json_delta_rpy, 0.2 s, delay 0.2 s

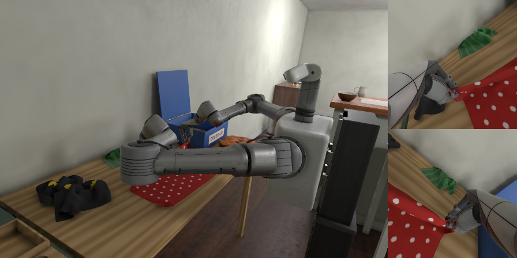R 643 -184 916, 1 0 -100, 100 2 1, 0, tips 17 41 135, 26 52 135, 6 52 136, -11 51 131. L 660 183 913, 0 0 -100, -100 5 0, 0, tips 17 -43 135, 26 -55 136, 7 -52 135, -11 -51 131. Base. Camera -34 971 1426, 46 -84 -31, -86 -50 7

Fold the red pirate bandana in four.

{"right": {"position": {"x": -19.3, "y": 0.2, "z": -9.0}, "rotation": {"roll": -0.1, "pitch": -0.5, "yaw": 0.4}}, "left": {"position": {"x": -19.2, "y": 0.1, "z": -9.1}, "rotation": {"roll": 0.0, "pitch": -0.4, "yaw": -0.4}}}
